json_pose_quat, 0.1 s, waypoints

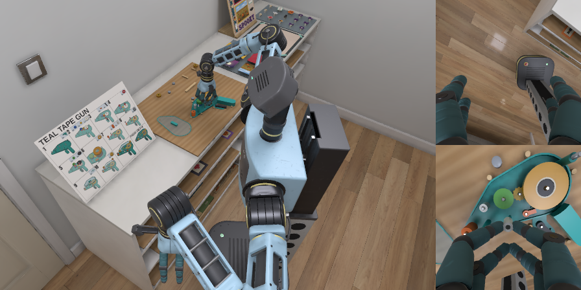R 268 -531 71, 1 0 -100, -84 -54 0, 8, tips 18 -12 130, 19 12 130, -19 7 130, -19 -4 130. L 302 329 297, 0 0 -100, 0 -100 0, 112, tips 19 66 131, 19 -66 131, -19 -66 131, -19 66 131. Base. Camera 227 640 1064, -2 -66 -75, -100 -3 6
{"right": {"position": [0.268, -0.531, 0.071], "rotation": [0.000, 0.878, -0.478, 0.004], "gripper": 0.008, "thumb": [0.018, -0.012, 0.130], "index": [0.019, 0.012, 0.130], "middle": [-0.019, 0.007, 0.130], "ring": [-0.019, -0.004, 0.130]}, "left": {"position": [0.302, 0.329, 0.297], "rotation": [0.000, -1.000, 0.000, 0.001], "gripper": 0.112, "thumb": [0.019, 0.066, 0.131], "index": [0.019, -0.066, 0.131], "middle": [-0.019, -0.066, 0.131], "ring": [-0.019, 0.066, 0.131]}, "base": [0.000, 0.000, 0.000]}

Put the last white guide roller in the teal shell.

{"right": {"position": [0.263, -0.530, 0.065], "rotation": [0.003, 0.886, -0.464, 0.001], "gripper": 0.000, "thumb": [0.018, -0.004, 0.127], "index": [0.019, -0.002, 0.124], "middle": [-0.019, -0.006, 0.124], "ring": [-0.019, 0.010, 0.123]}, "left": {"position": [0.303, 0.329, 0.297]}}
